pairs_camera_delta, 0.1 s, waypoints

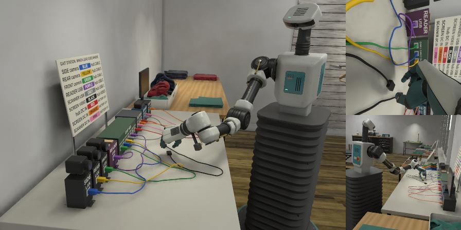R -19 142 1224, -13 52 84, -99 3 -17, 17, tips 15 24 124, 15 69 125, 7 43 74, -10 40 66, -22 39 60. Base. Camera 1325, 2 -96 -28

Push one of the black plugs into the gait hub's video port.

position x=+2 y=+9 z=-2 rotation rx=+0.2 ry=+0.0 rz=-0.4 grip=-1 thumb thumb_x=-1 thumb_y=+1 thumb_z=+0 index index_x=-1 index_y=+0 index_z=+0 middle middle_x=+0 middle_y=+0 middle_z=+0 ring ring_x=+0 ring_y=+1 ring_z=-1 little little_x=+0 little_y=+1 little_z=+0 | base forward=+1 left=+0 turn_left=-0.1
